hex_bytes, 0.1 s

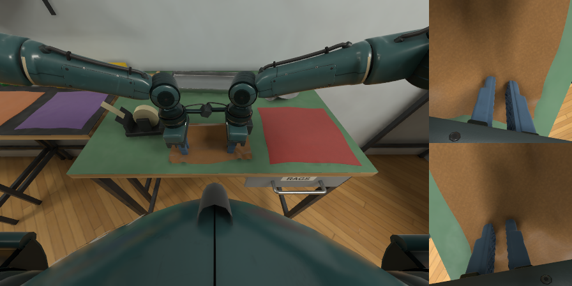R 52 393 313, -6 100 0, -1 0 100, 14. L -96 393 307, 7 100 1, -1 1 -100, 14. Base. Head 0 50. Camera 1227, 0 77 64, 100 0 0

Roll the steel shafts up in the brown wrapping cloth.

7F98087D380B7E480EDE77FE7F97D38027E37F1DE6800800800800800
